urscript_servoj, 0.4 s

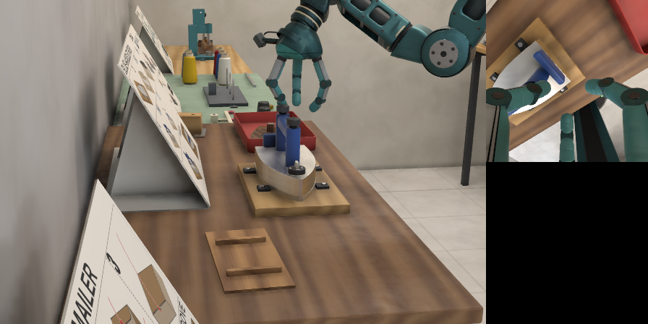R joints 21 21 103 32 -96 137, 507 -103 149, 1 0 -100, -83 -55 -1, 52, tips 0 -32 151, 31 18 152, -31 18 152. Torso joints 786. Base. Camera 491 1304 452, 9 -95 -29, -100 -9 0
servoj([0.3676, 0.3646, 1.7930, 0.5566, -1.6790, 2.3859])
rq_move(165)
set_thumb([0.000, -0.032, 0.151])
set_index([0.031, 0.018, 0.152])
set_middle([-0.031, 0.018, 0.152])
set_torso([0.786])
set_base([0.000, 0.000, 0.0000])

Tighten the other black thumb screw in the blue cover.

servoj([0.3650, 0.3197, 1.8655, 0.5592, -1.7054, 2.4008])
set_thumb([0.000, -0.033, 0.152])
set_index([0.031, 0.017, 0.152])
set_middle([-0.032, 0.018, 0.152])
